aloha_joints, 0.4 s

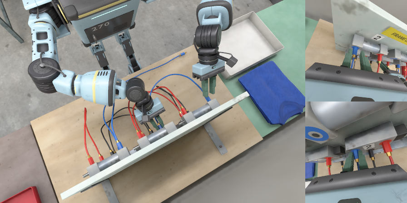R joints 125 16 -104 79 -113 56 -102, 685 -31 1070, 67 17 -72, 2 -98 -21, 15. L joints 140 35 -105 84 -94 60 -121, 672 179 1196, 66 -15 -74, 1 -98 21, 23. Torso joints 447. Base. Camera 783 -143 1853, -26 17 -95, 47 88 3
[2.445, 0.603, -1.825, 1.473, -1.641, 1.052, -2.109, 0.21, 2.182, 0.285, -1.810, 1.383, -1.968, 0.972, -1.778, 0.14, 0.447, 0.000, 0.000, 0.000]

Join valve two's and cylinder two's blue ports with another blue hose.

[2.468, 0.616, -1.812, 1.489, -1.626, 1.080, -2.111, 0.21, 2.176, 0.281, -1.813, 1.368, -1.972, 0.966, -1.783, 0.00, 0.447, 0.000, 0.000, 0.000]
